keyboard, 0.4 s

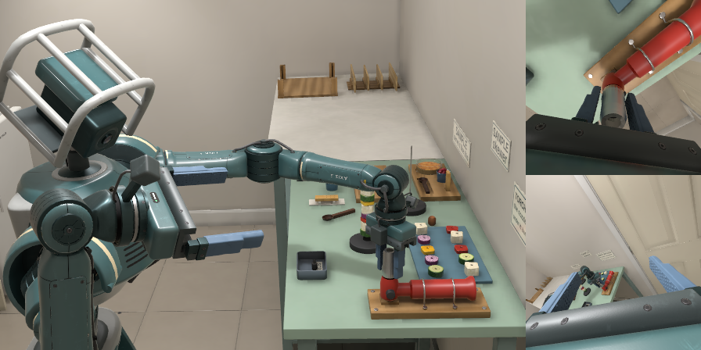R -56 348 751, 88 17 45, 37 34 -86, 110. L 241 772 1296, 0 100 -1, 56 -1 -83, 41. Base. Camera 1754, -2 38 93, 100 6 0

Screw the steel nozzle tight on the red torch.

L> q48
